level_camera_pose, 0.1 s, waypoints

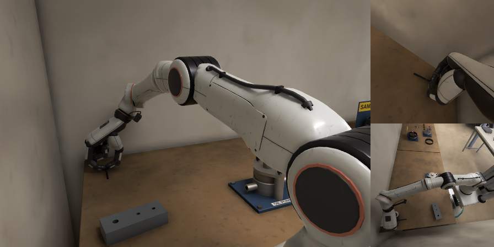R -300 395 848, 0 100 0, -95 0 -31, 0, tips 24 55 154, 26 76 157, 9 62 91, -14 59 81, -31 59 73. Base. Camera 399, -1 26 97, 100 3 0
R425599462500600500405500469000t500500500i500500500m500500500r500500500l500500500 B500500500

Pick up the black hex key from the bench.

R426596462499600500405499467000t501505497i501496498m500500499r500500499l500500499 B501500500
